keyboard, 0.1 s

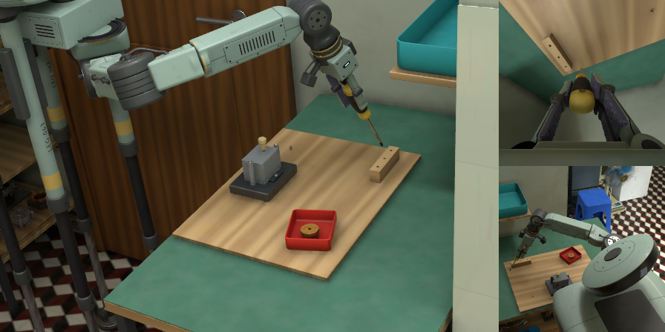R 132 833 1601, 34 91 22, -55 0 84, 31. Base. Camera 1008, -6 52 85, 99 11 0

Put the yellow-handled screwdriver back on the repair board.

> a3 f6 s3 x31
